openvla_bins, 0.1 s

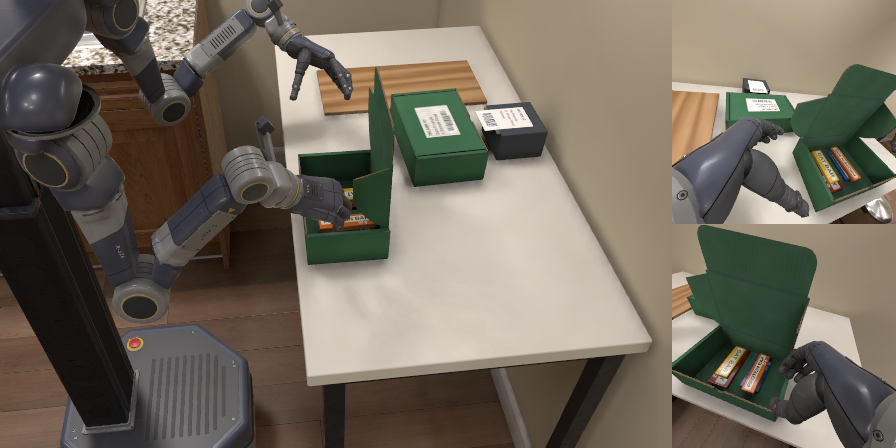R -32 -31 1201, -5 32 95, 100 -7 8, 36, tips 15 21 124, 21 72 125, 4 72 125, -12 73 122, -27 75 109. L -33 -285 1435, 8 99 -11, -99 7 -7, 96, tips 15 12 123, 22 -105 124, 4 -106 125, -13 -107 122, -28 -104 102. Base. Camera 973, 0 -71 -71

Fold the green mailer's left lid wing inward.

122 118 146 105 131 126 96 128 128 128 128 128 128 128 128 128 128 128 128 128 128 128 151 128 129 120 129 128 255 128 128 128 128 128 128 128 128 128 128 128 128 128 128 128 128 128 128
